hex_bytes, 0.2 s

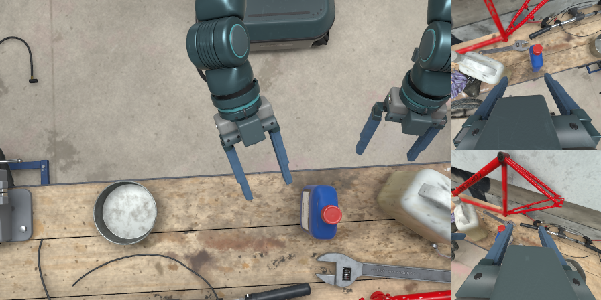R 63 713 2, 31 55 -78, -93 0 -38, 56. L 281 787 60, -7 86 -51, -99 0 14, 80. Camera 1135, 0 100 8, 100 0 0

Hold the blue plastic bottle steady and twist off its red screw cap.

9D662186F87F9A17BD4CC8ED9028067E78EF841000
